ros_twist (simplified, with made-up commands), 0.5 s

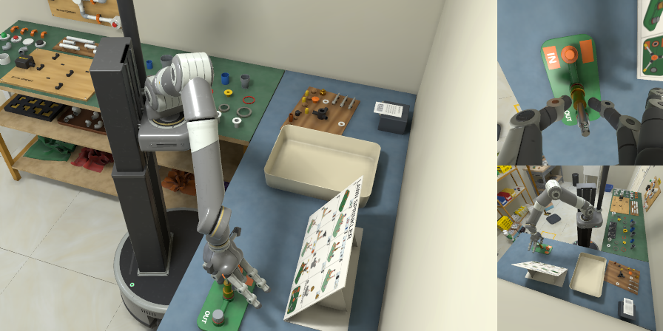R 274 -562 101, 10 -7 -99, 84 -53 12, 29, tips 0 -27 175, 30 120 162, 0 25 178, -30 125 157. Base. Camera 337 -1371 1413, 0 70 -71, 100 -1 0

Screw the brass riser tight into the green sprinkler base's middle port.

twist: {linear: {x: 0.000, y: -0.001, z: 0.000}, angular: {x: 0.01, y: 0.00, z: 2.04}}
gripper: {position: 0.029}
thumb: {thumb_x: 0.000, thumb_y: 0.000, thumb_z: 0.000}
index: {index_x: 0.000, index_y: 0.007, index_z: -0.006}
middle: {middle_x: 0.000, middle_y: 0.000, middle_z: 0.000}
ring: {ring_x: 0.000, ring_y: 0.000, ring_z: 0.000}
cmd_vel: {linear: {x: 0.000, y: 0.000}, angular: {z: 0.000}}
